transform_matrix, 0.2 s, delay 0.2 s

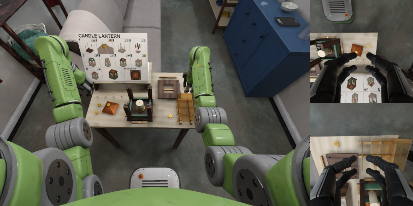R 597 -209 974, 0 1 -100, -100 1 0, 21, tips 19 -19 146, 18 19 147, -18 19 147, -18 -19 146. L 489 346 1100, 0 1 -100, 5 100 1, 21, tips 18 19 147, 18 -18 146, -18 -19 147, -18 19 147. Base. Camera 92 -3 1659, 51 0 -86, 0 -100 0
right matrix: -0.011 -1.000 0.003 0.597 -1.000 0.011 0.007 -0.209 -0.007 -0.003 -1.000 0.974; gripper: 0.021; thumb: 0.019 -0.019 0.146; index: 0.018 0.019 0.147; middle: -0.018 0.019 0.147; ring: -0.018 -0.019 0.146
left matrix: -0.999 0.052 0.004 0.489 0.052 0.999 0.006 0.346 -0.003 0.007 -1.000 1.100; gripper: 0.021; thumb: 0.018 0.019 0.147; index: 0.018 -0.018 0.146; middle: -0.018 -0.019 0.147; ring: -0.018 0.019 0.147
base: 0.000 0.000 0.000

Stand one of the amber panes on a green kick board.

right matrix: -0.011 -1.000 -0.001 0.603 -1.000 0.011 0.005 -0.207 -0.005 0.001 -1.000 0.971; gripper: 0.022; middle: -0.018 0.020 0.147
left matrix: -0.999 0.051 0.000 0.495 0.051 0.999 0.005 0.348 0.001 0.005 -1.000 1.097; thumb: 0.018 0.019 0.146
base: -0.005 -0.002 0.000
